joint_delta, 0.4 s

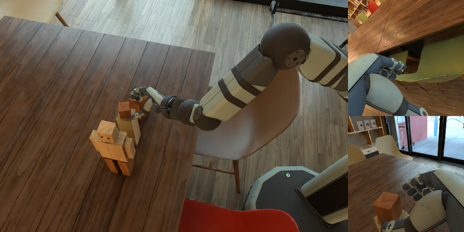R joints 129 23 -3 93 51 21 100, 560 -552 223, 75 -34 -56, -39 -92 4, 61, tips 13 3 104, 18 77 106, 3 76 106, -11 76 102. L joints 144 41 34 82 46 -18 -48, 600 348 315, 0 0 -100, -100 0 0, 81, tips 13 10 103, 18 -89 104, 3 -89 105, -11 -90 102. Torso joints 662. Camera 697 -112 901, -28 -44 -85, -85 53 1

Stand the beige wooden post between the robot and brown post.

R658485489710571523565520t500487499i500512499m500513500r500514500 L499499500498499500500500
